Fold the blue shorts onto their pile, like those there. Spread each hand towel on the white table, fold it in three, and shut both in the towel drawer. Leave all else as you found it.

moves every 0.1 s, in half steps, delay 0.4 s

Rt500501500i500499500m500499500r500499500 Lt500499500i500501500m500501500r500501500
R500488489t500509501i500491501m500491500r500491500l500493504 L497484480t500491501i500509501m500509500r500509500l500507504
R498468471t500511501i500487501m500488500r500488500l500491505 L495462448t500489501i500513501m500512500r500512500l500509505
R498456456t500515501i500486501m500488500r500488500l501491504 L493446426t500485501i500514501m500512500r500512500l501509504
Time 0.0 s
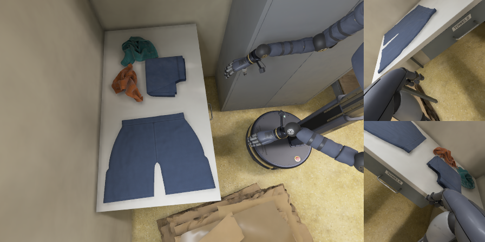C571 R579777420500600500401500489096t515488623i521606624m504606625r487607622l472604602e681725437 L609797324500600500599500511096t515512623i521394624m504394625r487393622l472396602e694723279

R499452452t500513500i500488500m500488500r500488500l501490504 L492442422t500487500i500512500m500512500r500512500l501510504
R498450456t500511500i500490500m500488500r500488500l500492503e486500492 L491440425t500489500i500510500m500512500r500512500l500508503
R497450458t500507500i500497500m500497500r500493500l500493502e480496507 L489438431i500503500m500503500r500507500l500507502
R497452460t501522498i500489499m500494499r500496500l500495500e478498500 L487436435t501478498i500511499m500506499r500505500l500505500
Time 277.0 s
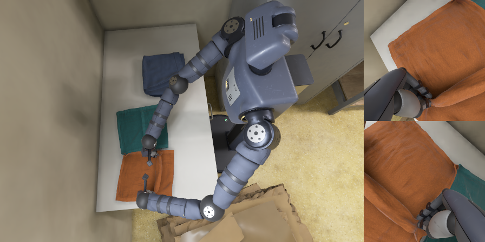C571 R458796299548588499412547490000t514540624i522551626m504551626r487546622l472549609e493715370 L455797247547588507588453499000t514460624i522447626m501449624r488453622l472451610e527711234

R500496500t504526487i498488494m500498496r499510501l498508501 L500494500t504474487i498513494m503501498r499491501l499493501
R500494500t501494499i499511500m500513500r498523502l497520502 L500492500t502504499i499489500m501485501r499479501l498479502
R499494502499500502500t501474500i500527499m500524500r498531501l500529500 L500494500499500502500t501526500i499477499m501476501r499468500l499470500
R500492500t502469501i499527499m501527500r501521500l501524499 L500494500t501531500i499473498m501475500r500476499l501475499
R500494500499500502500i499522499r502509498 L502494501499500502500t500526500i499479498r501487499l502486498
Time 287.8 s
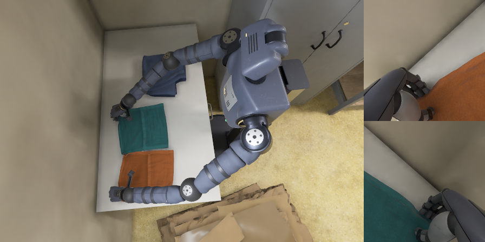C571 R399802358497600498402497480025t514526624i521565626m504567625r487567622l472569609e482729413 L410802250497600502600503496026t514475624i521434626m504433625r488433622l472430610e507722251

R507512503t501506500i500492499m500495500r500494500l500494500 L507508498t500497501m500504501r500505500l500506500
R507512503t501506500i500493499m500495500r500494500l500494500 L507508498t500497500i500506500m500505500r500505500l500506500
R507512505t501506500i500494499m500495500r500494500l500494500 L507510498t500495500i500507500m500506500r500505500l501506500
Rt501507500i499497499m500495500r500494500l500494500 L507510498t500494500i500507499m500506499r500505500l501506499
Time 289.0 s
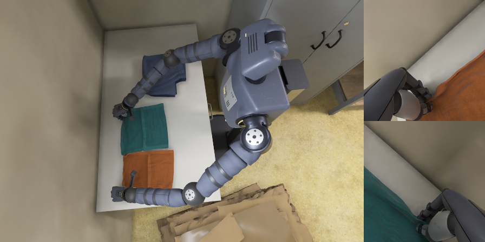C571 R401802359497600498402496480003t514533625i521551626m504551626r487548622l472550610e483730417 L412802250497600502600503496004t515466625i522447626m504448626r487451622l472450610e510721246

Lt506458475
Lt507471481
Ri496473486 Lt507471481
hold
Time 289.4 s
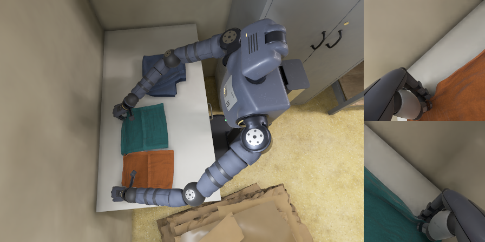C571 R401802359497600498402497480001t514536625i521552626m503551625r487548622l472549610e483730417 L413802250497600502600503496000t515462624i521448626m502449625r487452622l472451610e510721246

R501506503 L501502498
R501498503t507547473i496472485m501487493 L501496496
R501492503 L503490497
R503486503 L505484498
R506480502499500502500 L505478498500498504500t507471481
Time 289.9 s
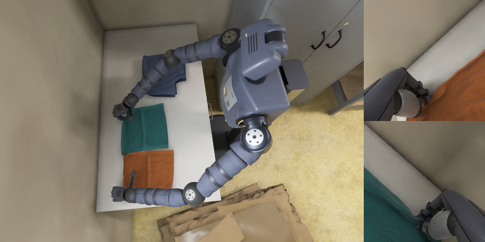C571 R401802359497600498402497480000t514537625i522552626m504551625r487548622l472549610e483730417 L413802250497600502600503496000t513451620i522451625m503453623r487453622l472451610e510721246

R506476502500500506500 L507476498500498506500
R507474503499500508500 L511476500500498506500
R511474504497502507500 L513474499502498507500
R514472503498502506500e502492529 L515472500502496507500e523476468
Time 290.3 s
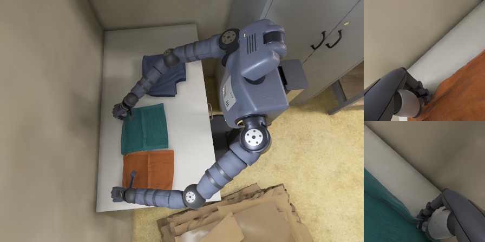C571 R402801359498600498402497480000t515537625i522552626m509552626r487548622l472549610e483729419 L413800250498600502600502496000t514450620i522451625m503453623r487453622l472451610e511720244

R514474503500502506500e501490524 L515472500500496506500
R508484501 L510482502500498504500t506474484i497520489m502507496r500496500l500496500
R504496501 Lt504481489i498515493m501505498
Lt502489493i499511495m500503499
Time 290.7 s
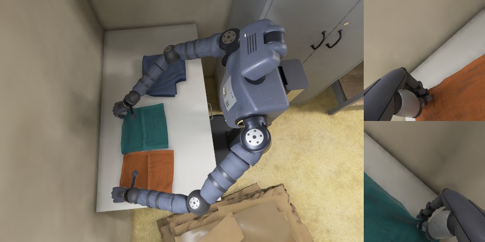C571 R403795360492600497402492480000t515537625i522552626m509552626r487548622l472549610e484728424 L415795249493600502600507497000t514450620i522451625m503453623r487453622l472451610e515716238

Lt501497497i500507498m499500500
Lt500505500i501502499m500498501
Lt499508501i499499500m500497502
L500500500t499507501i500499500m499496502
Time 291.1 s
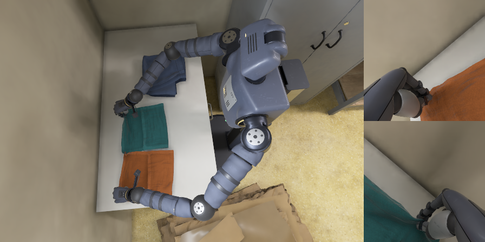C571 R405791360489599497402489481000t515537625i522552626m509552626r487548622l472549610e484727428 L417791250489599502599511499000t514451620i522449626m504453623r487450622l473448609e518713234

L496506505501502496500t498512502i501492502m499489503r500493501l499493501
L493510512500504494500t499521502i503479504m498481502r500482501l499484501
L492510514501504492500t500525502i501472503m500478501r500478500l499480500
L493512512501502492500t501519501i500477500m501485499l501485499
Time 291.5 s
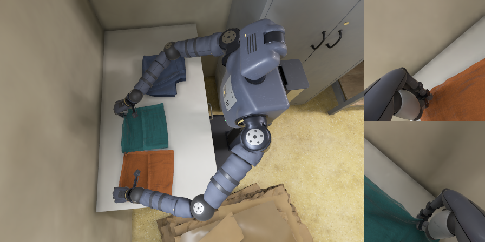C571 R405791360490599497402489481000t515537625i522552626m509552626r487548622l472549610e484727428 L417791250489599502599511499000t514455620i523450625m504453624r487449622l472447610e518713234

L494512510500502494500i498484499m502488499r500490499l501491499
L494514509500504494500t501503501i498493497r500495499l501493499
L495514507501502496500t501500501
L495516507r500498500
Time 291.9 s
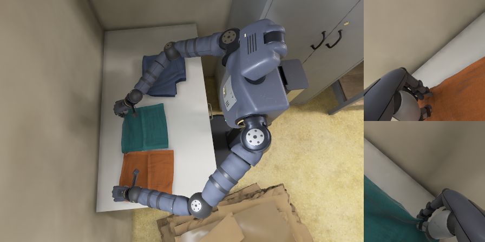C571 R405792360490599497402489481000t515537625i522552626m509552626r487548622l472549610e484727428 L416793251494600503600506497024t512475623i524437629m502435627r487434623l471433611e515714237

L496518505i499500499
L497518503t501499501i499501499
L499512502
hold
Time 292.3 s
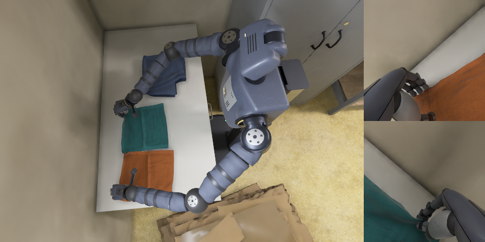C571 R405791360490599497402489481000t515537625i522552626m509552626r487548622l472549610e484727428 L415796253498600504600502495047t513485623i522423627m504423626r487424621l472422609e512716241

hold
hold
hold
hold
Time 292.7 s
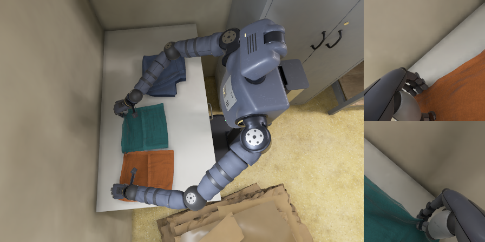C571 R405792360490599497402489481000t515537625i522552626m509552626r487548622l472549610e484727428 L414800254498600504600502496046t514484624i521423626m504423626r487423622l472421609e511718243

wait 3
L500504500
L500510500
L500514500
L500514500
L499514502
L502512501
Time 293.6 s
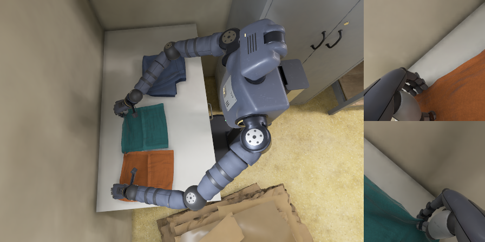C571 R405792360490599497402489481000t515537625i522552626m509552626r487548622l472549610e484727428 L414800254498600504600502496045t515483625i521423626m504423626r487423622l472421609e511718243

L502512501
Lt501499500
hold
Lt502499500
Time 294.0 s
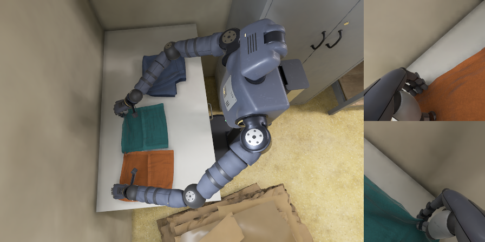C571 R405791360490599497402489481000t515537625i522552626m509552626r487548622l472549610e484727428 L414802254498600504600503496046t514484625i521423626m504423625r487423622l472421609e511720245

Lt501495500i500504500m500505500r500504500l500505500
L504512500i500505500r500505500
L506512500i500505500m500505500r500505500l500506500
L506512500t501495500i500505500m500505500r500505500l500505500
L506512500t501495500i500505500m500505500r500505500l500505500
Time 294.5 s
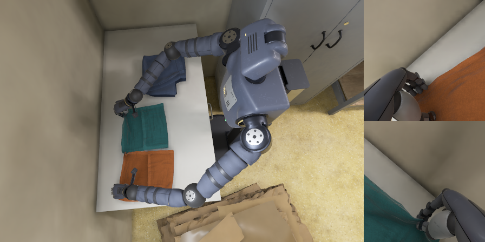C571 R405791361490599497402489481000t515537625i522552626m509552626r487548622l472549610e484727428 L414802254498600504600502496045t514484624i521424625m504423625r487423622l472421609e510720245

L507512498t501495500i500506500m500505500r500505500l500505500
L507512498t501495500i500506500m500505500r500505500l500505500
L506512500t501495500i500506500m500505500r500505500l500505500
L506512500t501494500i500506500m500505500r500505500l500505500
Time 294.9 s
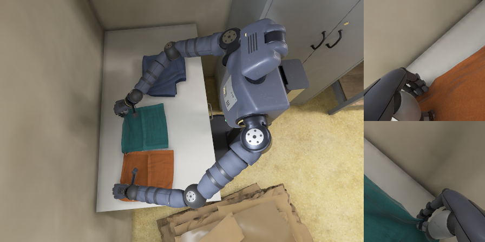C571 R405791360490599497402489481000t515537625i522552626m509552626r487548622l472549610e484727428 L415802254498600504600502496036t514481624i521429626m504430625r487429622l472429609e511720244

L506512500t501494500i500506500m500505500r500506500l500505500
L507512498t501494500i500506500m500505500r500506500l500505500
L507512498t501494500i500506500m500505501r500506500l501505500
L507512498t501493500i500507500m500505501r500506500l501505500
